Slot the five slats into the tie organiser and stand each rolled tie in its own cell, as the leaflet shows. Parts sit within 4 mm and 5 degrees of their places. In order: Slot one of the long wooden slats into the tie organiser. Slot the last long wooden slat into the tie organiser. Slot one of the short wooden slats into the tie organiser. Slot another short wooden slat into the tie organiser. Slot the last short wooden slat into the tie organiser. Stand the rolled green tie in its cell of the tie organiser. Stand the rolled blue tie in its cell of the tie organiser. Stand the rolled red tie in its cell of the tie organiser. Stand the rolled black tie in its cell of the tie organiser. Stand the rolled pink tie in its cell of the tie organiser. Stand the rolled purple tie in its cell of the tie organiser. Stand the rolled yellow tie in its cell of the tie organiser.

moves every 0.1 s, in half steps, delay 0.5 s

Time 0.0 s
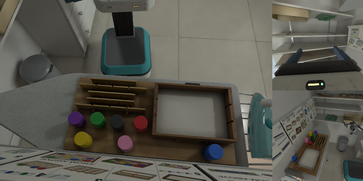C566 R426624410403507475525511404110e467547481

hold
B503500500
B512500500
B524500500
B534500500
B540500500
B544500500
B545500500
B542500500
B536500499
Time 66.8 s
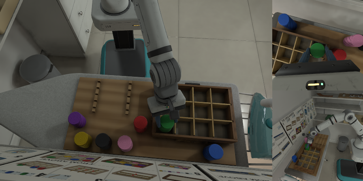C566 R523668291511592463404500472051e487574392

hold
R500502500500500500514
R500502500500500500510
hold
R500500500
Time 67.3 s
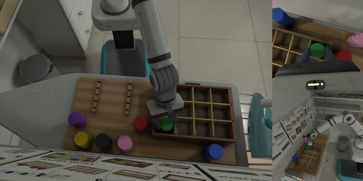C566 R523674291511592462404500472051e488577390

hold
hold
hold
hold
hold
R497488505
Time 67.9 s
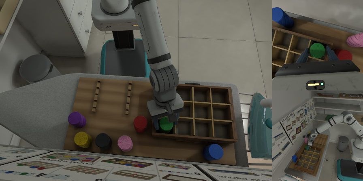C566 R523675291511592462404500472061e488577390

R497472512
R501450516
R511440515498498500508
R542454493496498499500
R575476467492498498500
R591496450492498498500
R593500446492498498500
R591500448490496498500
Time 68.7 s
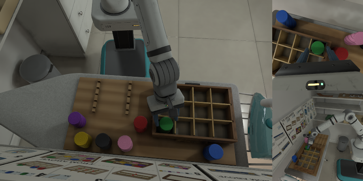C566 R523667293511592462404500472061e487574393

R591502448491496496500
R584502453491498496500
R572502458493498496500
R553504471495498497500
R530508482496498499500
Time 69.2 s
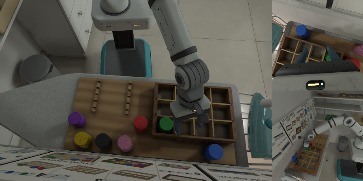C566 R546663282514589456405500470069e498584387

R514506493
R504502499498500500500
hold
hold
hold
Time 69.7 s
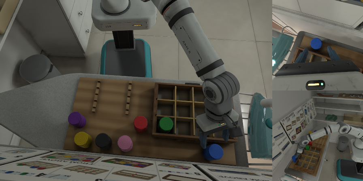C566 R562664273516586452405500468069e507599381

R500498500
hold
hold
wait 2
R501510494
R505522487
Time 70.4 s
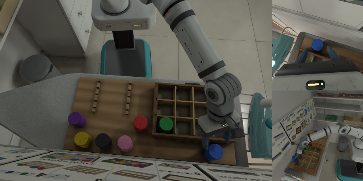C566 R563664273516586451405500468069e507599381

R509536479
R509542475
R507540479
R505528485
R504514493
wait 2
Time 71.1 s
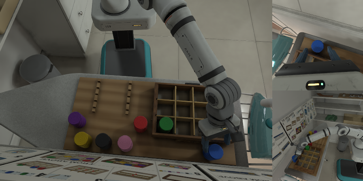C566 R564669270516586451405500468069e508604378

R500498500500500500476
hold
hold
hold
hold
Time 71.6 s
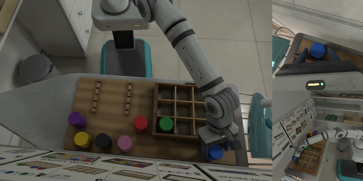C566 R565675266516586451405500468069e510612375

hold
hold
hold
R500484500
R500468502
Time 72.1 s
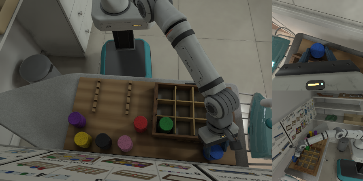C566 R565675266516586451405500468051e510612375

R499444506
R497430516500498500500
R487430542500492500500
R479442569500488500500
R474466582500486500500
R475490578500488500500
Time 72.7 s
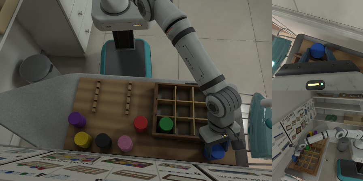C566 R565671267516586451405500468051e510611375

R481508559502490500500
R488510538502494500500
R494506517
hold
hold
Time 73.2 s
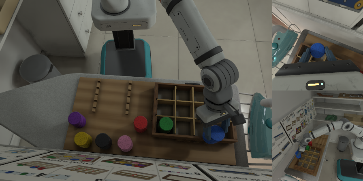C566 R561657281521585452408500460051e504589386

R500500500
hold
hold
hold
hold
R500508500
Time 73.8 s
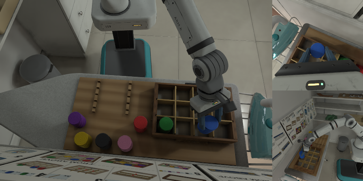C566 R558659288522586453410500457051e501580392

R500520498
R500538498
R500548500
R500550500
R500542500
R500534500
R500524502
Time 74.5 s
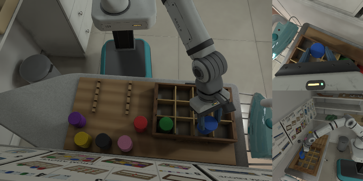C566 R558661288522586453410500457051e501581391

R500510502
hold
hold
R500504500502500500515
R500504500500500500510
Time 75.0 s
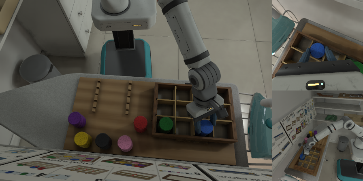C566 R558673287522586453410500457051e503585389

hold
hold
hold
hold
R496488507
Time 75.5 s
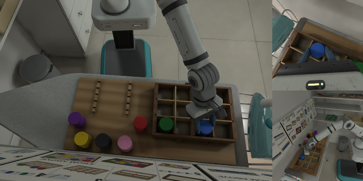C566 R558674288522586453410500457056e503585388

R491472514
R482452527502498500500
R471444533502498500508
R441456528502496500500
R412476518503494503500
R396492508505492503500
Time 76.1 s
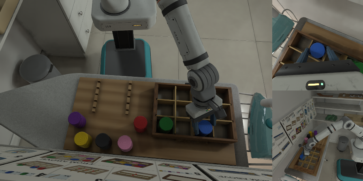C566 R558674288523585453410500457061e503585389

R392500506505490503500
R392504506505490503500
R390504505505492503500
R392504506505492503500
R394502506505490503500
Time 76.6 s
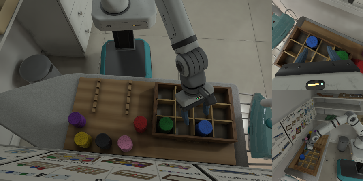C566 R546663294523586455411500454069e494574396

R403504506505492503500
R416504502503494503500
R438502503503494503500
R458500503
R477500501
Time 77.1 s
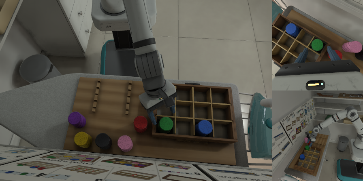C566 R517664295525589461415500447069e481568397

hold
hold
hold
hold
hold
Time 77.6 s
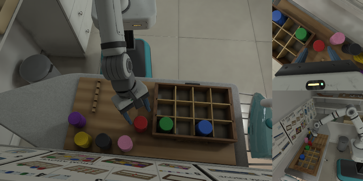C566 R497664296525590465419500441069e472567397

hold
R503510495
R508522491
R511538486
R514546483
R512542484
R509530488
R505514495
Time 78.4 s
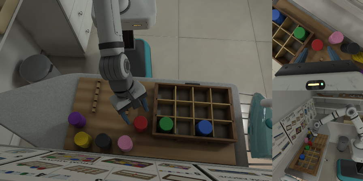C566 R497666295525590465419500442069e472568396

hold
R500500500
R498500502500500500476
hold
hold
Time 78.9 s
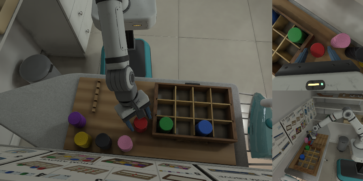C566 R500675292525591465419500442069e474574390

hold
hold
hold
hold
hold
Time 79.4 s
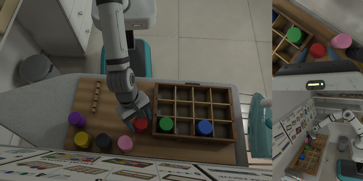C566 R500676292525590465419500442063e474574390

R500484500
R502466500
R504442501
R511426498
R533416497
R560422497
R587444494
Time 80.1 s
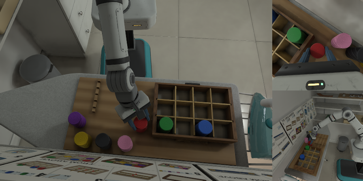C566 R500675292525591465419500442050e474573390

R600472491
R608492491
R610496491
R610498493
R610500491
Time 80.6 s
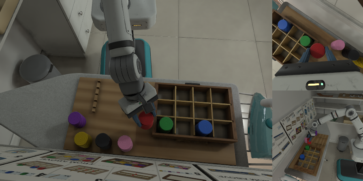C566 R507656291525591465419500442050e476569396

R610500491498498498500
R610500491
R608498493
R608500493498500500500
R598508492
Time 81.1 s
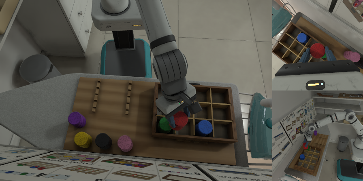C566 R535653289524591466419500442050e488574393

R583516495
R552524495
R525526497
R506516499
R502504502
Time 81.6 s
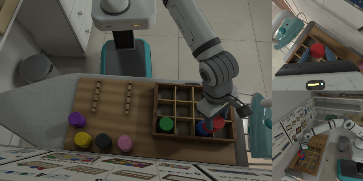C566 R564653287525590465419500441050e503586388

hold
hold
hold
hold
hold
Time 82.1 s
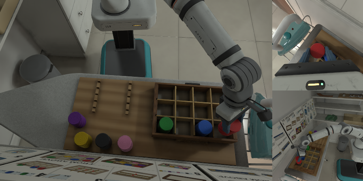C566 R576658286525590465419500441050e511596385

R498510498
R498522498
R500540498
R500552500
R500556500
R500548500
R500536502
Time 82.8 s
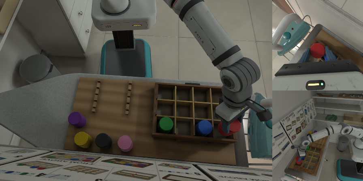C566 R576660286526590465419500441050e511597384

R500524502
R500512500
hold
hold
R500504500500500500514
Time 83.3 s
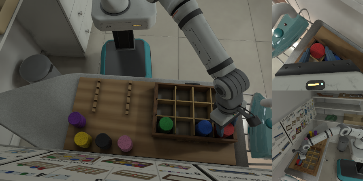C566 R576672286526590465419500441050e512599383

R500504500500500500510
hold
hold
hold
hold
hold
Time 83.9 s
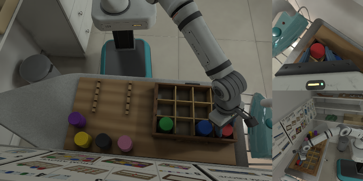C566 R576674286526590465419500441051e512600382

hold
R495486505
R489470512
R479450520500502500500
R465440521500504500508
R434452512502510500500
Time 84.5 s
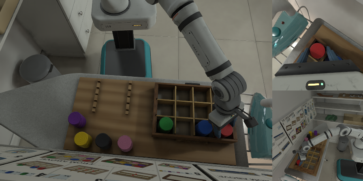C566 R576675286526590465419500441060e512601382

R405474502502516502500
R391492493502518502500
R390500491502518500500
R390502491502520500500
R390502491502522500500
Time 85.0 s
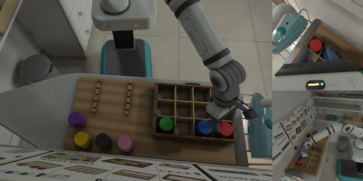C566 R570664290525590464418500443060e508592386

R390500491502520502500
R390500491502520502500
R390500489502520500500
R390502491504520501500
R388502490504520501500
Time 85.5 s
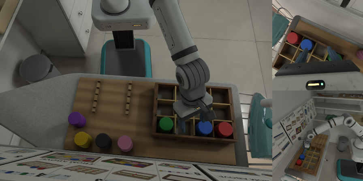C566 R542663287518591462409500458068e496580390

R390502491502520502500
R390502491502520502500
R390502491502520500500
R388500490502522500500
R391500491502520500500
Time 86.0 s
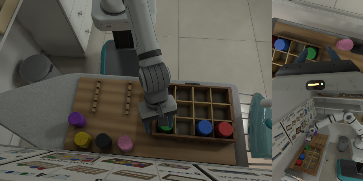C566 R512663284511592461403501475068e484575390

R402500491502518500500
R412502491502516500500
R434502494500512502500
R458502497500508502500
R480500500
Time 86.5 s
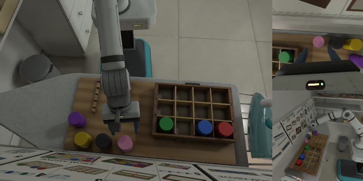C566 R483664282503592462400501494068e473574389

R494500501500502500500
hold
hold
hold
hold
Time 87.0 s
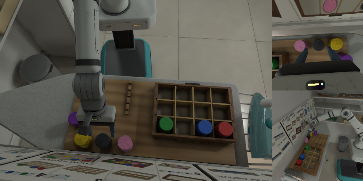C566 R465664280498593462400500505068e465575388

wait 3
R499510496
R498522491
R499538485
R500546482
R499542484
R499530487
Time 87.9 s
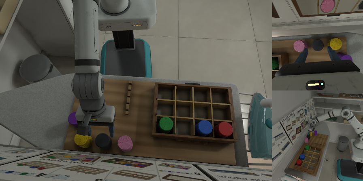C566 R465664280498592462400500505068e465575388

R499514496
hold
R500500500
R500500500500500500476
hold
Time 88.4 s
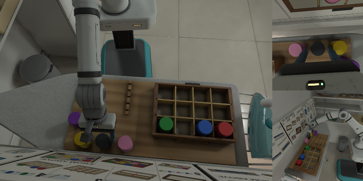C566 R465674276498593462400500505068e464580383

hold
hold
hold
hold
hold
hold
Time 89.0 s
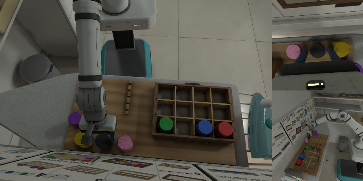C566 R465676275498593462400500505063e464582382

R500486500
R502468500
R505444505
R514428511500498500500
R533422526500494500500
R552432542500490500500
R570454556500488500500
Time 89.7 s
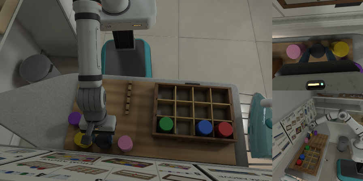C566 R465674275498593462400500505051e464581382

R580478564500486500500
R584492565500484500500
R584498567500484500500
R584500567502486500500
R586500568502486500500
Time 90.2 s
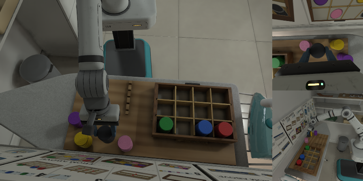C566 R471658280500592462400500501051e467573390

R586498568500484498500
R586498568500484498500
R584498567500484500500
R584500565500486500500
R577504560500486500500
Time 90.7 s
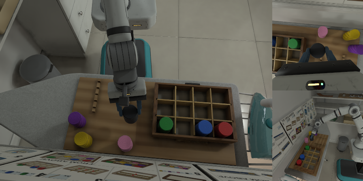C566 R493655298504592462401500488051e474563403

R564510553500488500500
R542518534500492498500
R523520517
R509516506
hold
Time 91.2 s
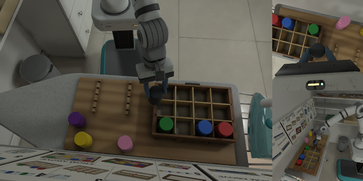C566 R515655316510592462403500474051e481558415

hold
hold
hold
hold
hold
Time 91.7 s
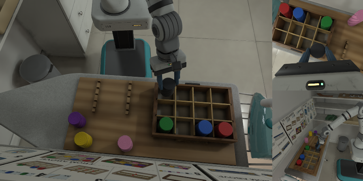C566 R526659324512592463405500469051e484557417

R500508502
R499520504
R499536504
R500548502
R500550502
R500544500
R500532502
R500522500
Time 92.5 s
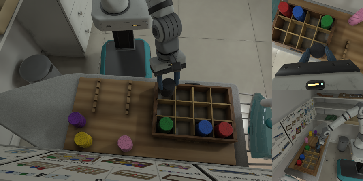C566 R526661324512592463405500469051e484558416

R500512500
hold
hold
R500500500500498500514
R500500500500498500510
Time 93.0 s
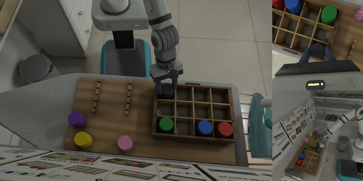C566 R526673324512592463405500469051e487561411

R500500500500500500500
hold
hold
hold
R497486505
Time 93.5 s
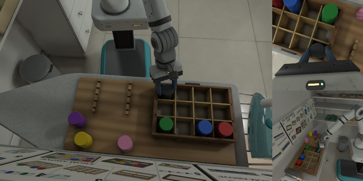C566 R526674324513592463405500468051e487561410

R494470511
R485448511
R473438502500502500508
R454456468500506500500
R437482431500508500500
R431500412500508500500
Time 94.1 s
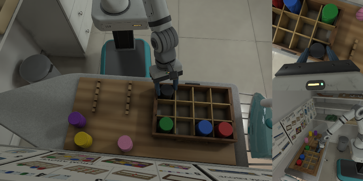C566 R525674325513592463405500468061e487561411

R429504411498508500500
R429502413498508500500
R429502411498508502500
R429504411498508502500
R431502413498508500500
